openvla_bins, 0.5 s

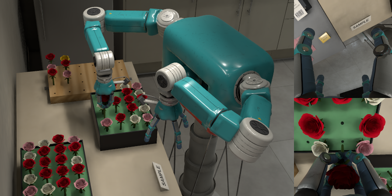R -170 28 1819, -3 80 60, -54 49 -68, 1, tips 0 -7 123, 6 0 123, 0 8 123, -9 0 123. L 64 107 1432, -3 79 61, -49 -54 68, 126, tips 0 73 123, 73 0 123, 0 -73 123, -73 0 123. Base. Camera 1259, 3 -79 -61

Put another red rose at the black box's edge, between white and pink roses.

128 144 141 128 128 128 0 128 128 128 128 128 128 128 128 128 128 128 128 128 128 128 128 128 128 255 128 128 128 128 128 128 128 128 128 128 128 128 128 128 128
